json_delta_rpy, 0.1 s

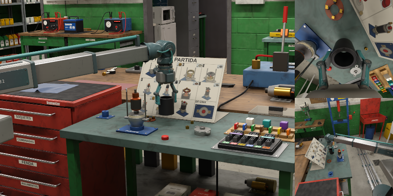R 484 790 989, 0 0 -100, 57 82 0, 67. Base. Camera 1421 -1046 1480, -48 85 -22, 88 48 -3

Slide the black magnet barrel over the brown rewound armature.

{"arm": {"position": {"x": -3.6, "y": -4.3, "z": 22.4}, "grip": 0.60}}
